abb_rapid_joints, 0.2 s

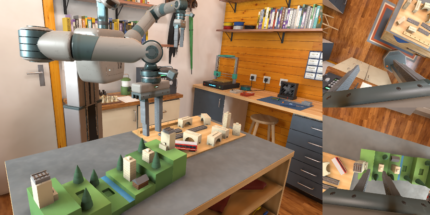R joints 98 70 -99 99 -90 86 -126, 569 -495 173, 6 -2 -100, -42 -91 -1, 45. L joints -5 124 29 119 -50 92 -140, 387 400 435, 0 0 -100, 0 -100 0, 128. Torso joints 781. Base. Camera 835 -1153 470, -32 90 -29, 94 35 4
T_ROB_R: MoveAbsJ [98.0,69.6,-99.1,98.6,-89.8,85.6,-126.2], vmax, fine, tool0;
T_ROB_R: g_MoveTo 44.9;
T_ROB_L: MoveAbsJ [-4.9,123.6,29.4,118.8,-49.9,91.9,-140.2], vmax, fine, tool0;
T_ROB_L: g_MoveTo 128.0;
Set_torso [781.0];
Set_base [0.0,0.0,0.0];

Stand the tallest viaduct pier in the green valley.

T_ROB_R: MoveAbsJ [100.8,64.0,-98.5,100.1,-88.9,87.9,-119.1], vmax, fine, tool0;
T_ROB_L: MoveAbsJ [-4.9,123.7,29.5,118.7,-49.9,91.9,-140.3], vmax, fine, tool0;
Set_base [-0.1,0.0,0.0];
